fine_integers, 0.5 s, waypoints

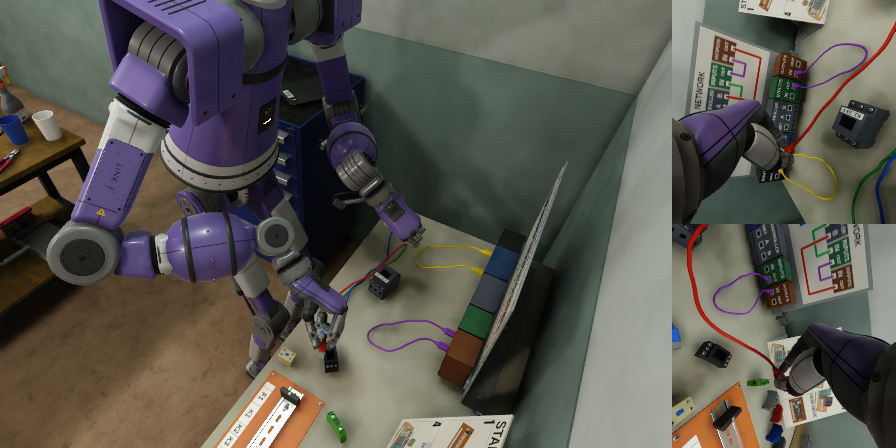R 344 -251 816, 24 -53 -81, 91 41 0, 1, tips 15 36 124, 16 59 125, 7 45 63, -10 43 56. L 376 89 813, 29 50 -82, -87 50 0, 1, tips 15 -35 124, 16 -58 125, 7 -44 63, -10 -42 56. Base. Camera 562 -591 1526, -36 62 -70, 85 52 2
34404,-25119,81617,14032,21721,-4478,91,1477,3619,12390,1567,5907,12532,679,4514,6265,-990,4287,5572,37573,8937,81278,-12955,22289,4099,90,1496,-3510,12395,1577,-5788,12548,680,-4411,6312,-992,-4228,5606,0,0,0

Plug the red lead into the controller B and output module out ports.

40775,-21033,81329,9599,23723,-2945,53,1771,4920,11990,1791,4518,12038,675,4514,6252,-986,4207,5646,42278,7490,81061,-8824,23989,2648,0,1603,-4932,11936,1786,-4351,12030,671,-4409,6296,-990,-4232,5599,9,0,-3
